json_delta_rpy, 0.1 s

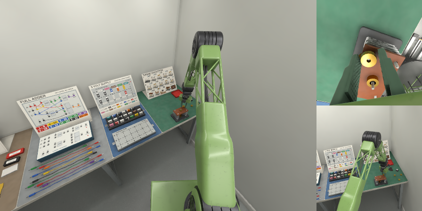R 873 -82 87, 0 0 -100, -48 -87 0, 31. Base. Head -1 44. Camera 22 193 919, 72 -1 -69, -2 -100 0

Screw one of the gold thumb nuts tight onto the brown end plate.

{"arm": {"position": {"x": -0.1, "y": -0.6, "z": 0.1}, "rotation": {"roll": 0.2, "pitch": 0.0, "yaw": 9.3}}}
